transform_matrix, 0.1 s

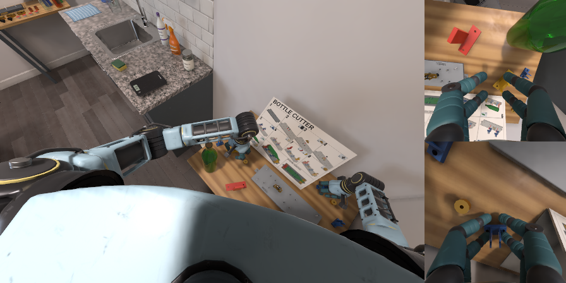R 336 -533 34, 0 0 -100, 14 99 0, 10, tips 19 -14 131, 19 13 131, -19 16 131, -19 -16 131. L 383 -40 199, 1 1 -100, 51 86 1, 26, tips 18 21 131, 19 -21 131, -19 -21 131, -19 20 131. Base. Camera 115 11 804, 44 10 -89, 22 -98 0
right matrix: -0.990 0.140 0.002 0.336 0.140 0.990 -0.001 -0.533 -0.002 0.000 -1.000 0.034; gripper: 0.010; thumb: 0.019 -0.014 0.131; index: 0.019 0.013 0.131; middle: -0.019 0.016 0.131; ring: -0.019 -0.016 0.131
left matrix: -0.863 0.505 0.007 0.383 0.505 0.863 0.006 -0.040 -0.003 0.008 -1.000 0.199; gripper: 0.026; thumb: 0.018 0.021 0.131; index: 0.019 -0.021 0.131; middle: -0.019 -0.021 0.131; ring: -0.019 0.020 0.131
base: 0.000 0.000 0.000

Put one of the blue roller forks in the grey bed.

right matrix: -0.990 0.140 0.002 0.327 0.140 0.990 0.000 -0.545 -0.002 0.000 -1.000 0.049; gripper: 0.011; thumb: 0.019 -0.014 0.132; index: 0.019 0.014 0.131; middle: -0.019 0.012 0.131; ring: -0.019 -0.012 0.131
left matrix: -0.863 0.505 0.007 0.383 0.505 0.863 0.005 -0.040 -0.004 0.008 -1.000 0.199; thumb: 0.018 0.021 0.132; middle: -0.019 -0.022 0.131; ring: -0.019 0.021 0.131
